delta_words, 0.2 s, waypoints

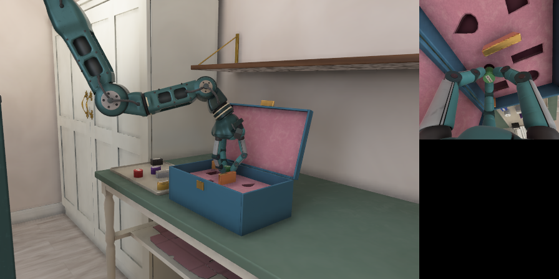R 58 245 948, 1 100 4, -96 0 27, 18, tips 0 -17 152, 15 9 152, -16 9 152. Base. Camera 349, 0 17 99, 100 -2 0

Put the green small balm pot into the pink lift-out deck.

R right 1 down 6 tipnear 1 close 14t500507496i489493494m510494495 B500500500
